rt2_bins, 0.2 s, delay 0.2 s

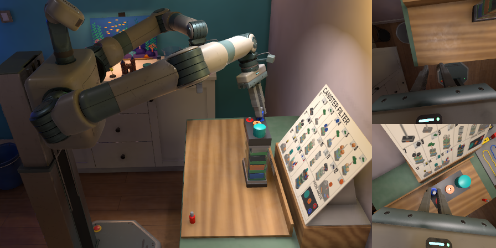R 730 15 1067, 24 -19 -95, -63 -78 0, 18. L 505 281 1049, 0 0 -100, 3 -100 0, 37. Base. Camera 513 -1119 1720, -5 85 -52, 100 2 -5

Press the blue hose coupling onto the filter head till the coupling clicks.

0 128 128 123 128 128 128 238 128 128 128 128 128 128 181 128 128 128
